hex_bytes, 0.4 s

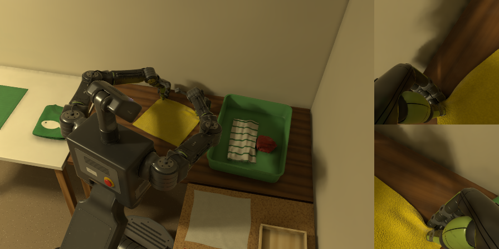R 92 1451 1468, -3 100 -6, 47 7 88, 0, tips 15 38 126, 22 55 127, 4 53 128, -13 49 122, -27 49 110. L -93 1451 1584, -4 100 -6, -60 -8 -79, 2, tips 14 -40 126, 21 -59 127, 3 -55 127, -13 -49 122, -28 -49 110. Base. Camera 2248, 2 72 69, 100 -2 0

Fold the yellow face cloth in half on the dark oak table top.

7FD7F07FD800800800FF08098817D47FC7DD7F68087C87F380080080080080080080D80F7FA800800800FFF80C77C7D97FB8297E88088027F3800800800800800800800800800
